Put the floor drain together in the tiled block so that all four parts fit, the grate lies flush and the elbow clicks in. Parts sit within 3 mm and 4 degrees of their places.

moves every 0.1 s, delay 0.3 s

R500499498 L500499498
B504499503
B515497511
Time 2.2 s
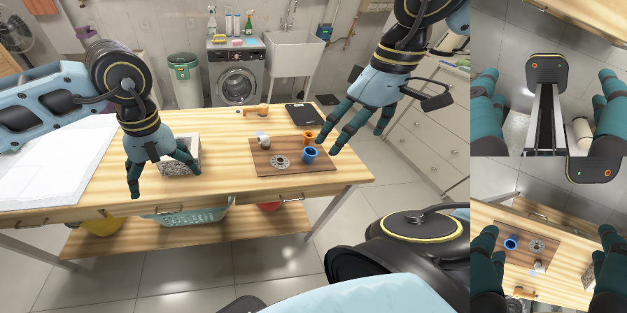C546 R562558323500600500411500455112t519434631i519566631m481566631r481434631e612517266 L464577311500600500589500545112t519566631i519434631m481434631r481566631e408533260

R499500500 L499500500 B529494522
B541492532
L496503506 B548490538
B550490539
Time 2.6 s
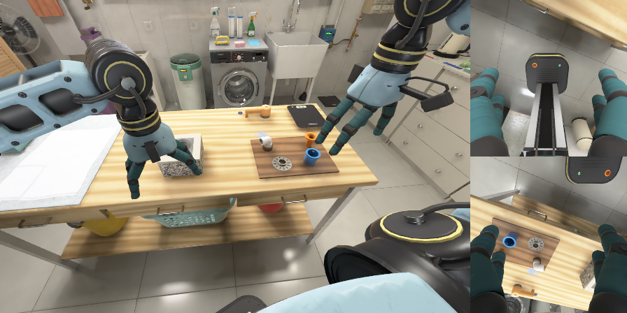C545 R562557323500600500411500455112t519434631i519566631m481566631r481434631e611517269 L464576311500600501589500545112t519566631i519434631m481434631r481566631e407533262

B547490536
B538492529
B525495520
hold
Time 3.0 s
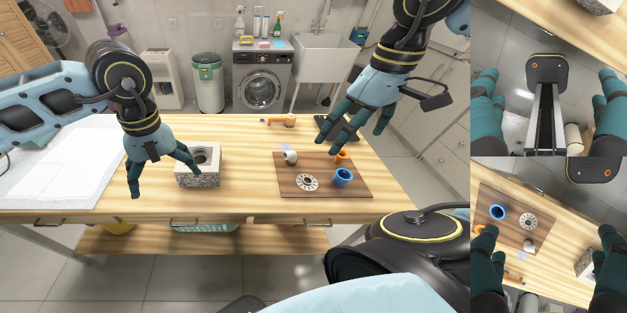C546 R562558323500600499411500455112t519434631i519566631m481566631r481434631e613517261 L464577311500600499589500545112t519566631i519434631m481434631r481566631e409533258

hold
hold
hold
hold
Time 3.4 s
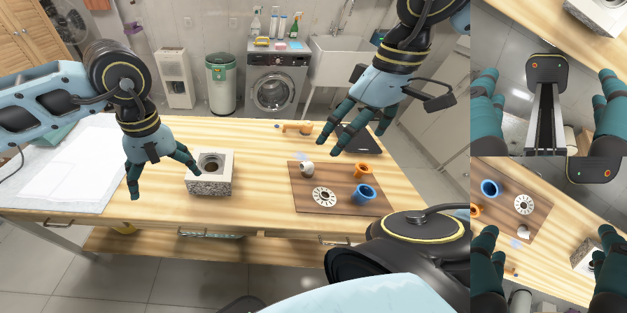C546 R563558321500600499411500455112t519434631i519566631m481566631r481434631e612517264 L464577309500600500589500545112t519566631i519434631m481434631r481566631e408532258

hold
hold
hold
hold
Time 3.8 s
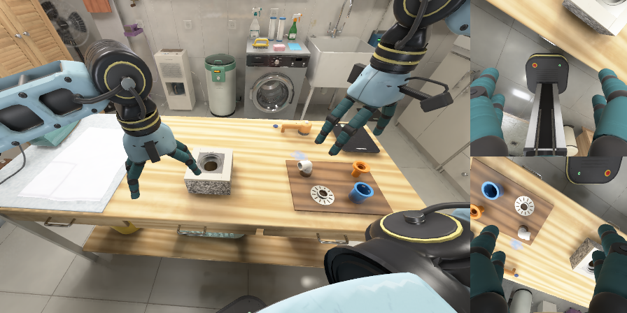C546 R562558323500600500411500455112t519434631i519566631m481566631r481434631e611517266 L464577311500600500589500545112t519566631i519434631m481434631r481566631e408533260

hold
hold
R500501500t500501500i500499500m500499500r500501500
R506507500t500512500i500488500m500488500r500512500
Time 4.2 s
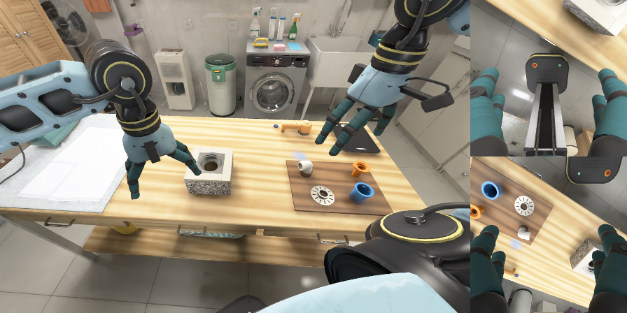C546 R562558322500600500411500455112t519434631i519566631m481566631r481434631e612517266 L464576311500600500589500545112t519566631i519434631m481434631r481566631e407533260

R515515501
R526526504t500511499i500489499m500489499r500511499
R535535507t500511499i500490499m500490499r500510499
R541542509t500512500i500489500m500489500r500511500
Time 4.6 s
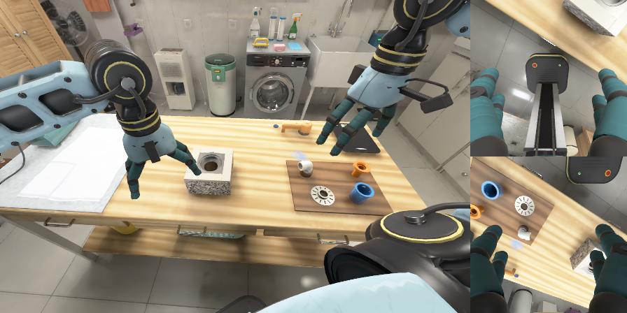C546 R564559323500600500411500454097t519444632i519557632m481557632r481443632e612518265 L464577311500600500589500545112t519566631i519434631m481434631r481566631e408533260

R545547510t500512500i500488500m500488500r500512500
R547549510t500506500i500490500m500490500r500510500
R548550510t500504500i500495500m500495500r500505500
R549550510i500499500m500499500r500501500
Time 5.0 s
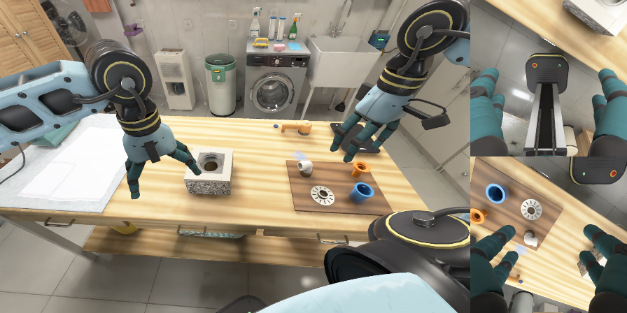C546 R575571326499600499411499454071t519458631i519545631m481545631r481455631e614521260 L464576311500600500589500545112t519566631i519434631m481434631r481566631e408533260

R549551511t500510499i500488499m500488499r500512499
R550551510t500501500i500499500m500499500r500501500
R549551511i500499500m500499500r500501500
R548552510i500503500m500503500r500497500
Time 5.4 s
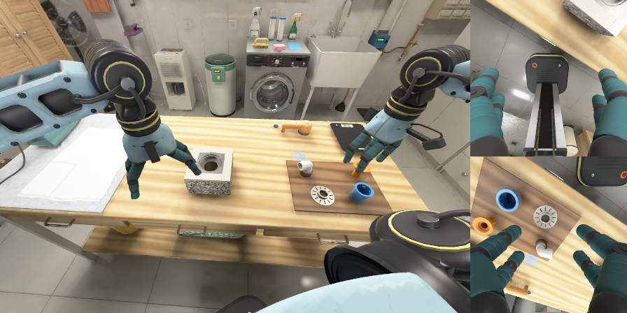C546 R589586330499600499411498454059t519463631i519538631m481538631r481462631e615523258 L464576311500600500589500545112t519566631i519434631m481434631r481566631e407533260

R546553509
R540554508e505515517
R533552506i500501500m500501500e505516517
R522546504
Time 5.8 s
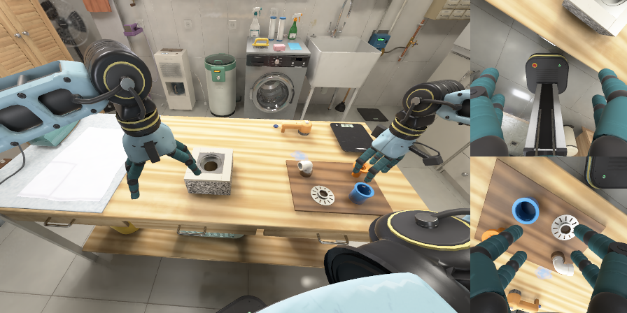C546 R602600333499600499411498454058t519462631i519537631m481537631r481463631e615524260 L464576311500600500589500545112t519566631i519434631m481434631r481566631e407533260

R514537502
R507524500
hold
hold
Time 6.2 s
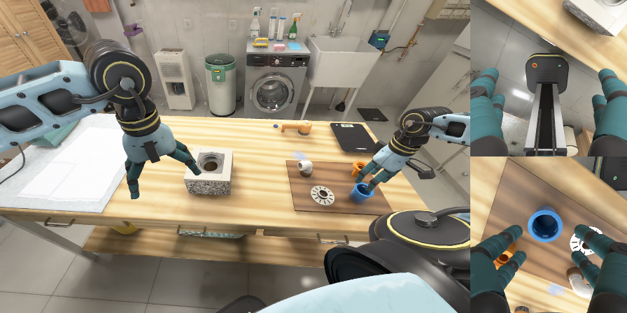C546 R612616335499600499411499454059t519462631i519538631m481538631r481462631e617529265 L464576311500600500589500545112t519566631i519434631m481434631r481566631e407533260

hold
hold
hold
hold
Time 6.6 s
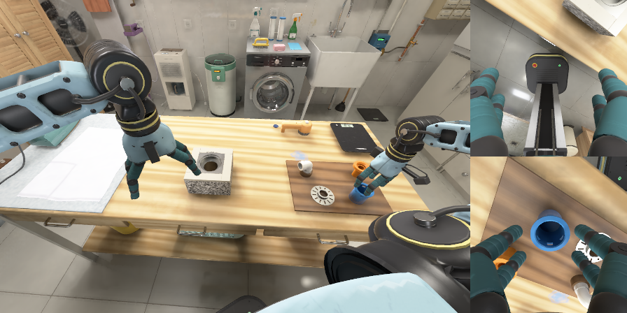C546 R613620335500600500411500454059t519462631i519538631m481538631r481462631e617530267 L464576311500600500589500545112t519566631i519434631m481434631r481566631e407533260

hold
R499498498
hold
hold
R499499498
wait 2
R499506499
R498513499
R498517499
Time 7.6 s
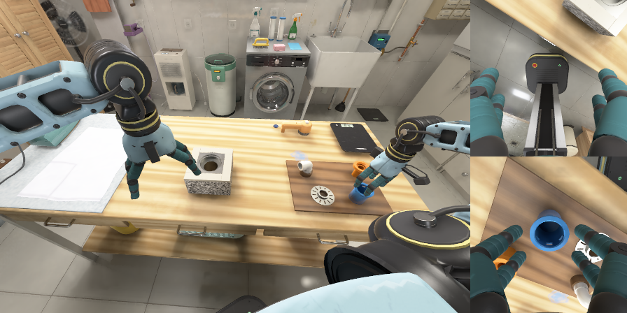C546 R613620335500600500411500454059t519462631i519538631m481538631r481462631e617530267 L464576311500600500589500545112t519566631i519434631m481434631r481566631e407533260

R499517499
R500514498
R500510498
R500506498
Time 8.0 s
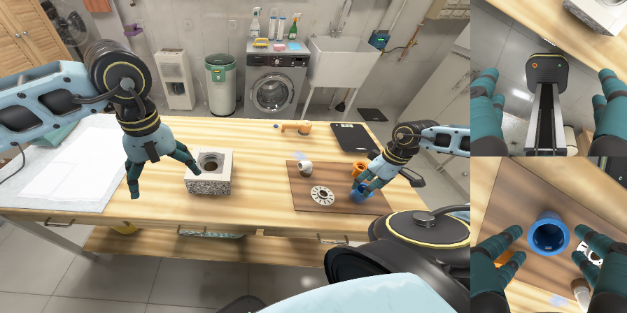C546 R613624335500600500411499454059t519462631i519538631m481538631r481462631e617531268 L464576311500600500589500545112t519566631i519434631m481434631r481566631e407533260

hold
hold
hold
hold
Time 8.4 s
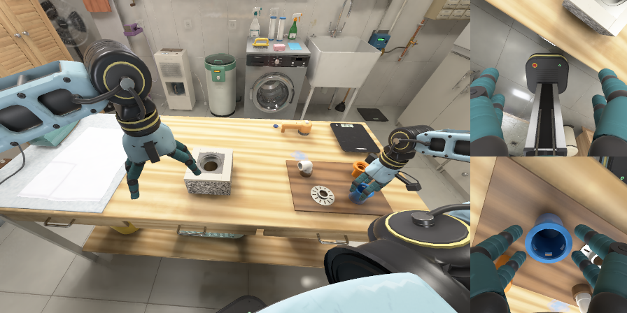C546 R613627335500600500411500454059t519462631i519538631m481538631r481462631e617532270 L464576311500600500589500545112t519566631i519434631m481434631r481566631e407533260

R499499499t500505500i500495500m500495500r500505500
hold
Rt500505500i500495500m500495500r500505500
Rt500505500i500495500m500495500r500505500
Rt500505500i500495500m500495500r500505500
Rt500505500i500495500m500495500r500505500
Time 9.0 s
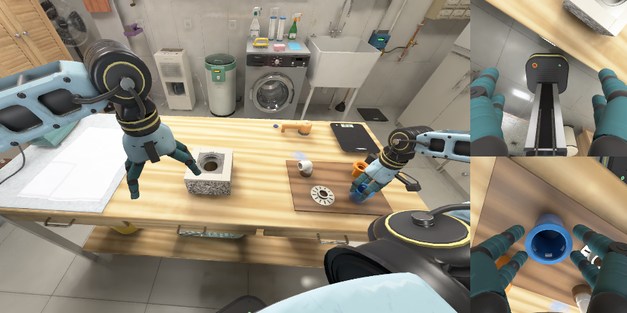C546 R613628335500600500411500454053t519466631i519535631m481535631r481465631e617532270 L464576311500600500589500545112t519566631i519434631m481434631r481566631e407533260

Rt500501500i500499500m500499500r500501500
Rt500506499i500491498m500490498r500510498
Rt500512497i500482495m500480495r500519495
Rt500516496i500476493m500475493r500524493
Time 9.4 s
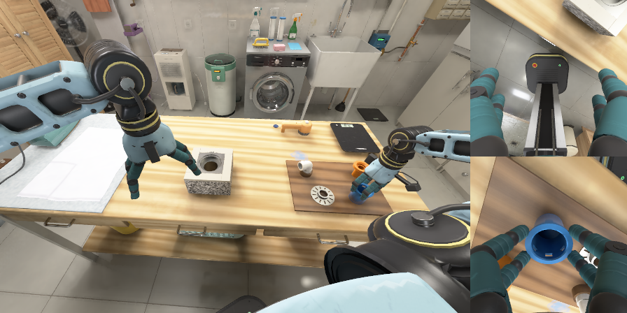C546 R613628335500600500411500454045t519470631i519531631m481532631r481469631e617532270 L464576311500600500589500545112t519566631i519434631m481434631r481566631e407533260

R500497499t500514496
R500492499i500479494m500476493r500523493
R500484499
R499474498r500524493
R496463499e500494486
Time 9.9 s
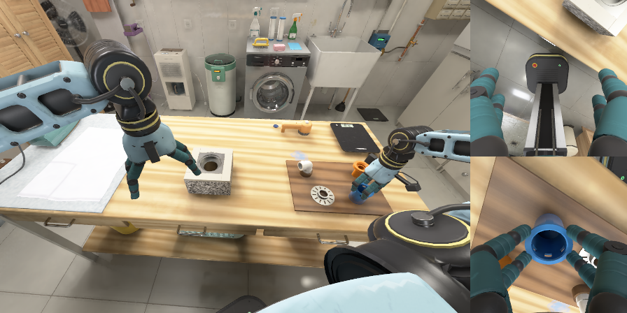C546 R613627335500600500411500454038t519473630i519528630m481530631r481470631e617532270 L464576311500600500589500545112t519566631i519434631m481434631r481566631e407533260

R490453500
R479448503
R464449505
R450456508500500500500
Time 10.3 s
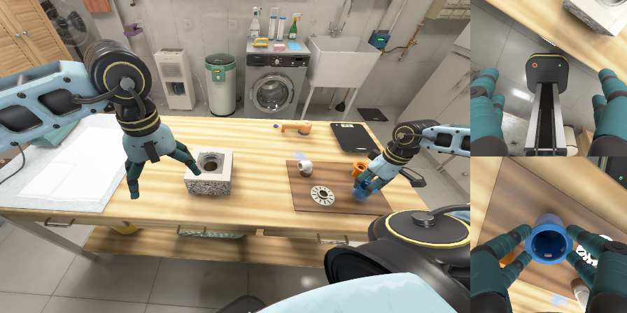C546 R612620335500600500411500454038t520473630i519528630m481530631r481471631e617529266 L464577311500600500589500545112t519566631i519434631m481434631r481566631e407533260

R439466510
R432476511
R428484512
R426490512
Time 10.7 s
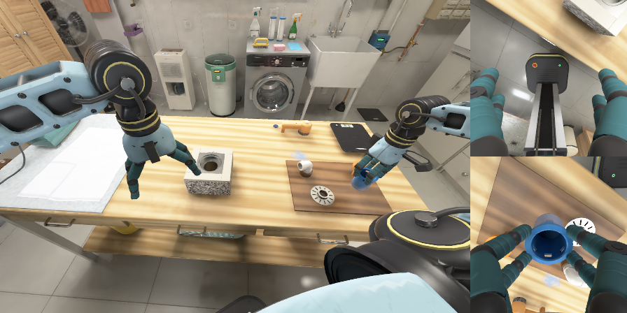C546 R604606337500600500411500455038t520473630i519528630m481530631r481471631e616528265 L464577311500600500589500545112t519566631i519434631m481434631r481566631e407533260

R425494512e497530546
R425497512
R425498512
R425499512
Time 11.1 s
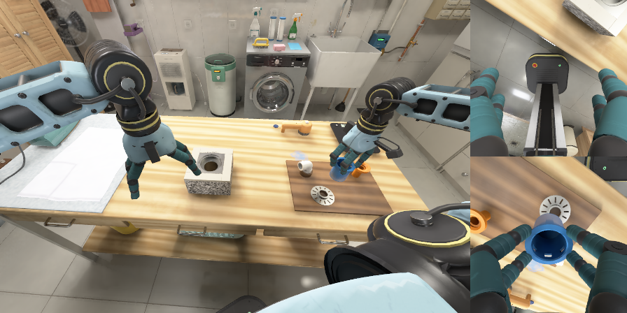C546 R584600341501600500411501455038t520473630i519528630m481530631r481471631e616530273 L464577311500600500589500545112t519566631i519434631m481434631r481566631e407533260

R425500512
R425500512
R425500512
R425499512e442549553
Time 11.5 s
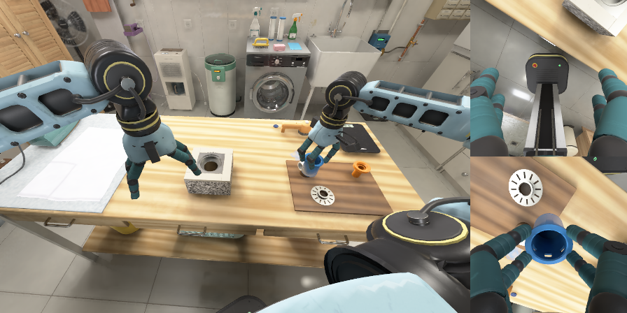C546 R558600345501600500411501454038t520473630i519528630m481530631r481471631e611547294 L464576311500600500589500545112t519566631i519434631m481434631r481566631e407533260

R424499511e438533548
R424499511e438515543
R424499511e439502538
R425499512e438492534
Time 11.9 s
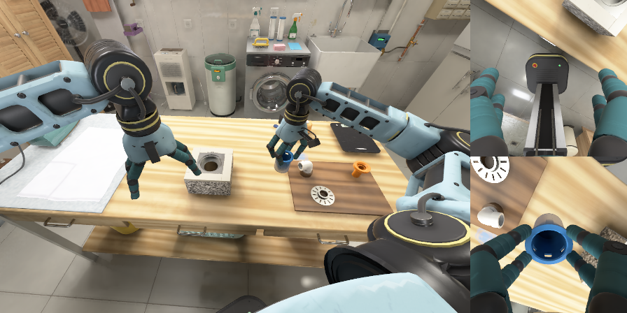C546 R539600349500600499411500455038t520473630i519528630m481530631r481471631e600562307 L464576310500600500589500545112t519566631i519434631m481434631r481566631e408533259

R425499512e437488529
R426499513t499512497i501479494m501476493r501523493
R427499512i501479494m501476493r501523493
R431501511i501479494m501476493r501523493
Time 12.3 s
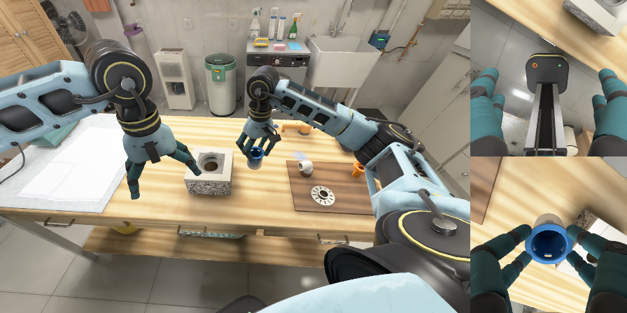C546 R516600353501600499411500455038t520473630i519528630m481530631r481471631e582565320 L464576310500600500589500545112t519566631i519434631m481434631r481566631e408533259

R438503510i501479494m501476493r501523493
R450506508i501479494m501476493r501523493
R464510506i502479494m502476493r502523493
R477510503i502479494m502476493r502523493
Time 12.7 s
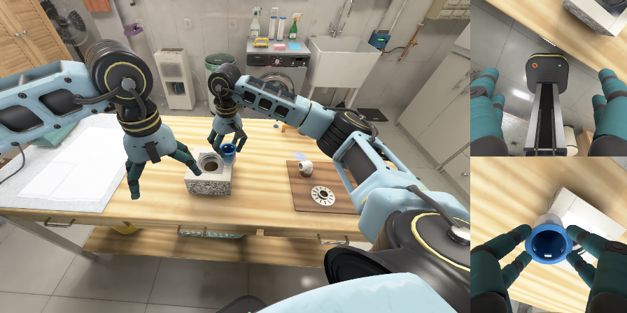C546 R492600358501600499411501455038t520473630i519528630m481530631r481471631e557562327 L464577310500600500589500545112t519566631i519434631m481434631r481566631e408533259

R488508501i502479494m502476493r502523493
Ri502479494m502476493r502523493
Ri502479494m502476493r502523493
Ri502479494m502476493r502523493
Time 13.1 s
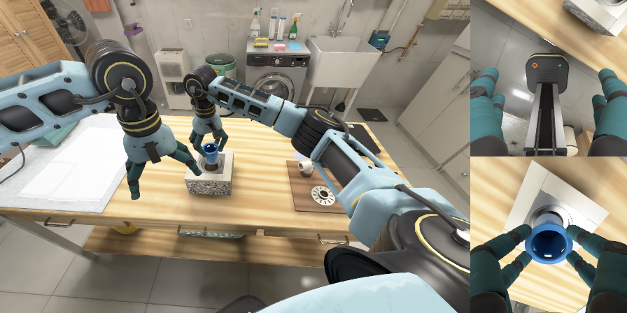C546 R481602360501600499411501455038t520473630i519528630m481530631r481471631e548562327 L464577310500600500589500545112t519566631i519434631m481434631r481566631e408533259

Ri502479494m502476493r502523493
Ri502479494m502476493r502523493
Ri502479494m502476493r502523493
Ri502479494m502476493r502523493
R501499499t498512497i502479494m502476493r502523493
Ri502479494m502476493r502523493
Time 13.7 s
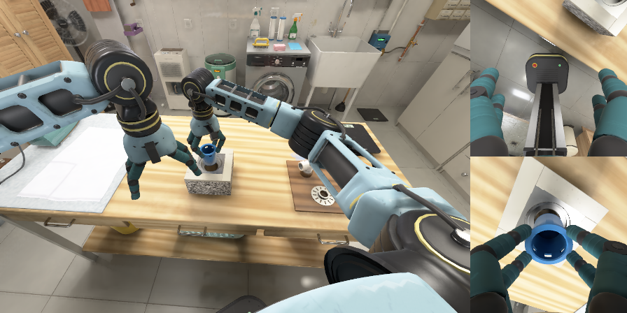C546 R480604360500600500411500455038t519473630i519528630m481530631r481471631e547562327 L464577310500600500589500545112t519566631i519434631m481434631r481566631e408533259

Ri502479494m502476493r502523493
Ri502480494m502476493r502523493
Ri502480494m502476493r502523493
Ri502480494m502476493r502523493
Ri502480494m502476493r502523493
R501500499i502480494m502476493r502523493
R501505500501500501500i502480494m502476493r502523493
R502510501i502480494m502476493r502523493
R501515501i502480494m502476493r502523493
R501517500i502480494m502476493r502523493
R500518499i502480494m502476493r502523493
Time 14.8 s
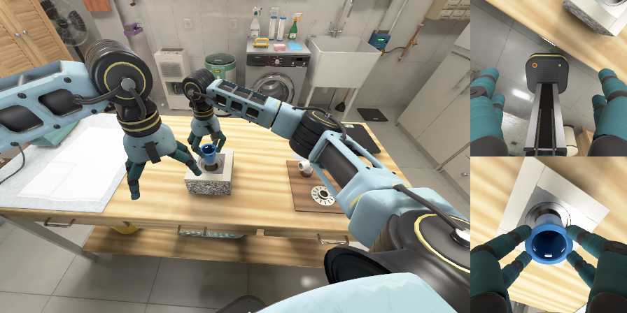C546 R480604361500600500411500455038t519473630i519528630m481530631r481471631e548562327 L464577310500600500589500545112t519566631i519434631m481434631r481566631e408533259

R500519498i502480494m502476493r502523493
R500519499i502480494m502476493r502523493
R501520499i502480494m502476493r502523493
R501519499i502480494m502476493r502523493
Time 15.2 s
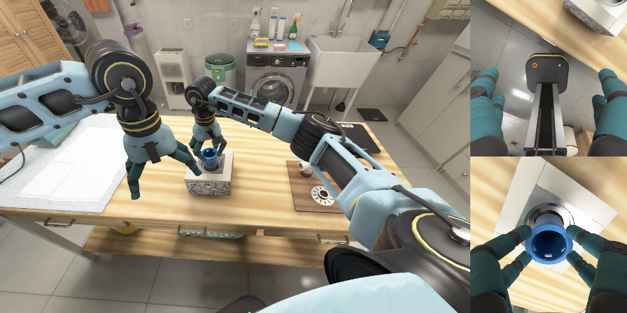C546 R480610361499600501411500455038t519473630i519528630m481530631r481471631e549565326 L464577310500600500589500545112t519566631i519434631m481434631r481566631e408533259

R500517498i502480494m502476493r502523493
R500514498i502480494m502476493r502523493
R500511498i502480494m502476493r502523493
Ri502480494m502476493r502523493
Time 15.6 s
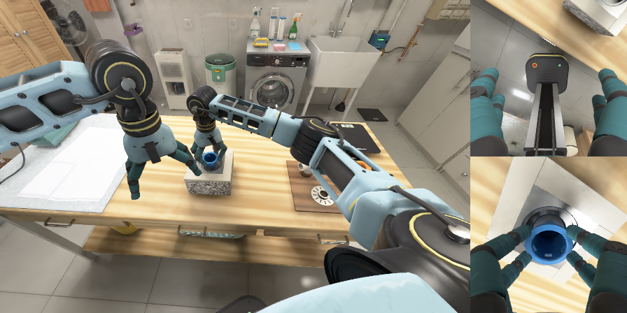C546 R480616361499600501411500455038t519473630i519528630m481530631r481471631e549568326 L464577310500600500589500545112t519566631i519434631m481434631r481566631e408533259

Ri502480494m502476493r502523493
Ri502480494m502476492r502523493
Ri502480494m502476492r502523493
Ri502480494m502476493r502523493
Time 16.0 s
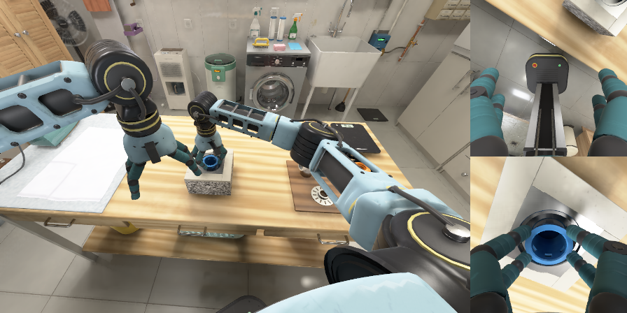C546 R480619361499600501411500455038t519473630i519528630m481530631r481471631e549569326 L464577310500600500589500545112t519566631i519434631m481434631r481566631e408533259

R500499499i502480494m502476493r502523493
Rt499509498i502485496m502482495r502518495
R500500499t500503499i501495499m501494499r501506499
R500501499t500499500i500501500m500501500r500499500
Rt500497500i500503500m500503500r500497500
hold
Rt500498500
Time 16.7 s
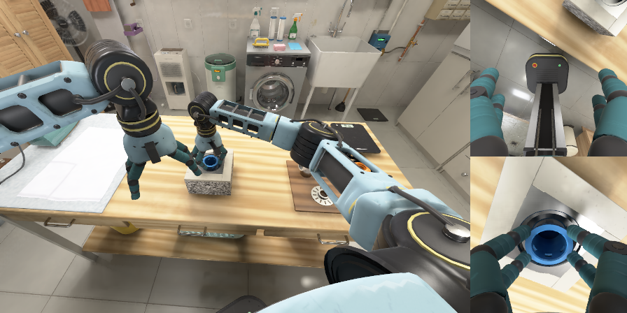C546 R480619361499600501411500455040t519472630i519529630m481531631r481470631e549569326 L464577310500600500589500545112t519566631i519434631m481434631r481566631e408533259

Ri500501500m500501500r500499500
Rr500499500
Rm500499500
R501498499t500494500i500505500m500503500r500494500
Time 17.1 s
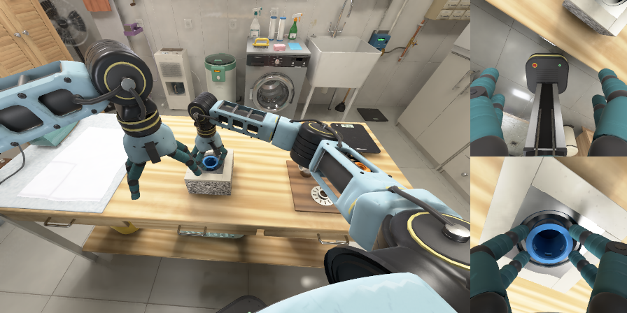C546 R480620361499600501411500455045t519470630i519531630m481534631r481468631e549569326 L464577310500600500589500545112t519566631i519434631m481434631r481566631e408533259

R501492499t500492500r500493500
R504484499t499491500r500492500
R515477499t499492501i500504501
R529472499t500499501r500500501
R547476499r500502500
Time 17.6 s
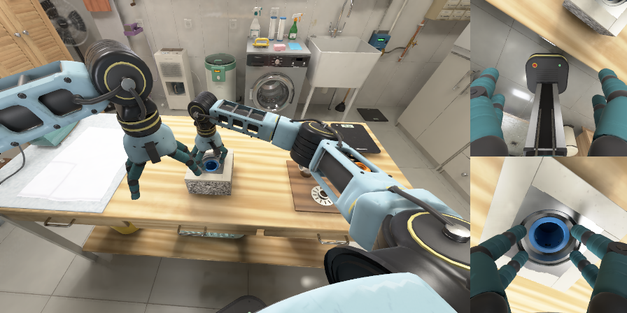C546 R480619361499600501411500455053t519465630i519534630m481536631r481464631e549569326 L464577310500600500589500545112t519566631i519434631m481434631r481566631e408533260

R562483499t500503500
R572491499
R577496499t500501500r500501500
R578498499
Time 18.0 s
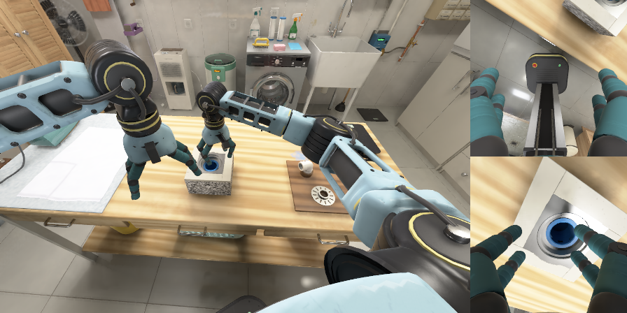C546 R489611361499600502411500455060t519462631i519538631m481537631r481462631e556566326 L464577310500600500589500545112t519566631i519434631m481434631r481566631e408533259

R579499499
R579499499
R579499498
R579500498
